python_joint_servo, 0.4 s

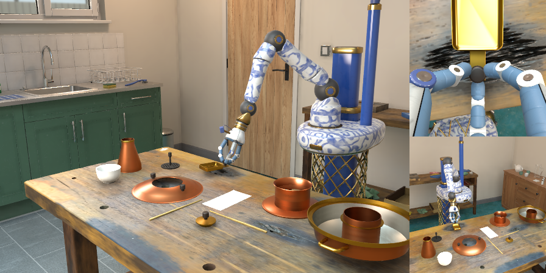R joints 47 42 15 119 4 -8 96, 504 -253 806, 46 -14 -87, -68 -69 -25, 16, tips 0 -17 146, 14 9 146, -13 8 145. Torso joints 526. Base. Camera 1921 825 1363, -74 -63 -24, -64 77 -2
arm.servo_j([0.812, 0.734, 0.267, 2.079, 0.068, -0.136, 1.677])
arm.gripper.move(0.016)
arm.move_thumb(0.000, -0.017, 0.146)
arm.move_index(0.014, 0.009, 0.146)
arm.move_middle(-0.013, 0.008, 0.145)
torso.move(0.526)
base.move(0.000, 0.000, 0.000)

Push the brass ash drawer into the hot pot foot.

arm.servo_j([0.640, 0.606, 0.265, 2.280, 0.142, -0.228, 1.726])
arm.gripper.move(0.001)
arm.move_thumb(0.000, -0.008, 0.142)
arm.move_index(0.002, 0.001, 0.139)
arm.move_middle(-0.003, 0.002, 0.140)
